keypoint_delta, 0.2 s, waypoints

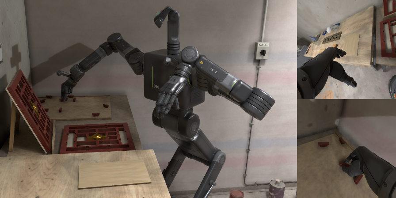R -520 618 1946, -21 97 -13, -52 0 85, 1, tips 14 35 124, 16 56 126, 7 44 69, -10 40 61, -21 40 55. L 82 416 1183, 0 100 0, 70 0 72, 96, tips 15 12 123, 21 -106 124, 4 -106 125, -13 -107 122, -28 -104 102. Base. Camera 1497, 1 30 95, 100 -2 0

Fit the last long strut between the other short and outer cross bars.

R509459465511501497511502486t502515495i502486495m500500496r500501496l500501497 L501500500499500500499500500 B500500500
